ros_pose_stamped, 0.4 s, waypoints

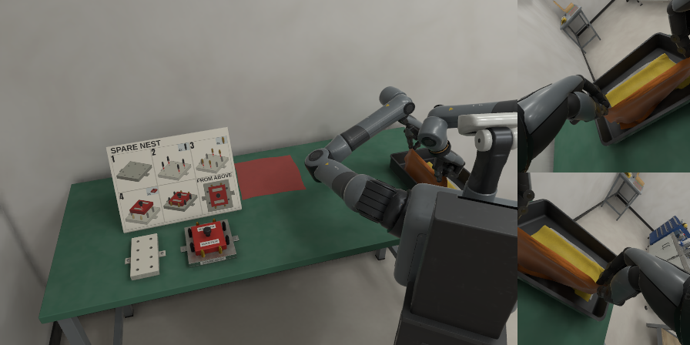R 450 59 939, -4 6 -100, 60 -79 -7, 0, tips 15 37 122, 24 50 123, 6 45 64, -14 43 56. L 601 186 953, -5 5 -100, -61 79 7, 0, tips 16 -53 121, 25 -64 124, 6 -46 64, -14 -43 56. Base. Camera -801 132 1778, 73 36 -58, 41 -91 -6
right_pose: {position: {x: 0.4497, y: 0.0594, z: 0.9386}, orientation: {x: -0.947, y: -0.320, z: 0.010, w: 0.034}}
right_gripper: {position: 0.0000}
right_thumb: {thumb_x: 0.0154, thumb_y: 0.0375, thumb_z: 0.1222}
right_index: {index_x: 0.0238, index_y: 0.0502, index_z: 0.1231}
right_middle: {middle_x: 0.0056, middle_y: 0.0448, middle_z: 0.0637}
right_ring: {ring_x: -0.0135, ring_y: 0.0427, ring_z: 0.0564}
left_pose: {position: {x: 0.6005, y: 0.1857, z: 0.9534}, orientation: {x: 0.323, y: -0.946, z: -0.033, w: 0.013}}
left_gripper: {position: 0.0000}
left_thumb: {thumb_x: 0.0164, thumb_y: -0.0532, thumb_z: 0.1213}
left_index: {index_x: 0.0251, index_y: -0.0642, index_z: 0.1237}
left_middle: {middle_x: 0.0056, middle_y: -0.0458, middle_z: 0.0641}
left_ring: {ring_x: -0.0136, ring_y: -0.0433, ring_z: 0.0561}
base: {forward: 0.0000, left: 0.0000, turn_left: 0.000}

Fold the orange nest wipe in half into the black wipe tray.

right_pose: {position: {x: 0.4491, y: 0.0607, z: 0.9453}, orientation: {x: -0.946, y: -0.322, z: 0.010, w: 0.034}}
right_thumb: {thumb_x: 0.0178, thumb_y: 0.0463, thumb_z: 0.1194}
right_index: {index_x: 0.0228, index_y: 0.0421, index_z: 0.1195}
right_middle: {middle_x: 0.0056, middle_y: 0.0448, middle_z: 0.0636}
right_ring: {ring_x: -0.0133, ring_y: 0.0416, ring_z: 0.0575}
left_pose: {position: {x: 0.6016, y: 0.1850, z: 0.9535}, orientation: {x: 0.327, y: -0.944, z: -0.033, w: 0.012}}
left_gripper: {position: 0.0008}
left_thumb: {thumb_x: 0.0187, thumb_y: -0.0604, thumb_z: 0.1183}
left_index: {index_x: 0.0243, index_y: -0.0576, index_z: 0.1221}
left_middle: {middle_x: 0.0056, middle_y: -0.0452, middle_z: 0.0634}
left_ring: {ring_x: -0.0134, ring_y: -0.0434, ring_z: 0.0561}
